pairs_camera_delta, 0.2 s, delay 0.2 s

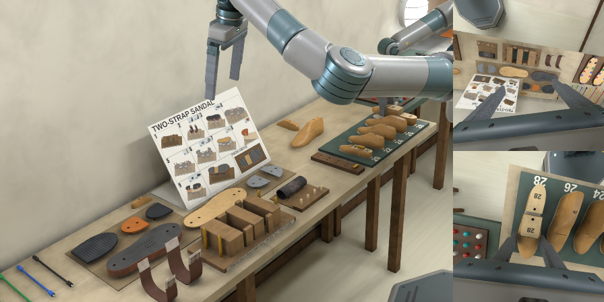R 650 -167 2325, 8 89 45, -65 39 -65, 58. L -10 -168 1447, -10 84 53, -44 44 -78, 128. Base. Camera 1001, -8 -89 -46

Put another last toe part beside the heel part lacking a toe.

R: position x=+2 y=+5 z=+3 rotation rx=+0.1 ry=+0.0 rz=+0.1 grip=-10 | L: position x=+0 y=+0 z=-1 rotation rx=+0.1 ry=+0.0 rz=+0.0
